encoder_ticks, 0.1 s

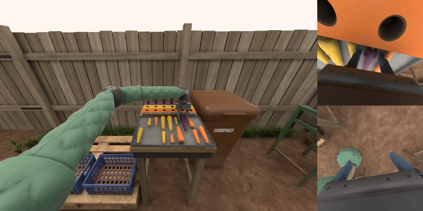R joints 35 126 -26 124 122 -85 14, 426 -606 294, 0 0 -100, 0 -100 0, 110. L joints 93 17 -99 71 -66 92 -116, 859 -23 25, -35 -7 -93, 21 -98 -1, 50. Torso joints 511. Base. Head 12 27. Camera 150 15 499, 87 19 -46, 21 -98 -1
2441,3484,1754,3456,3434,1084,2203,110,3108,2247,918,2857,1299,3095,730,50,511,0,0,2048,2187,2356

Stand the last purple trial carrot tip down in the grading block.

2441,3484,1753,3456,3433,1084,2203,110,3106,2247,917,2857,1297,3092,730,50,511,0,0,2048,2186,2357
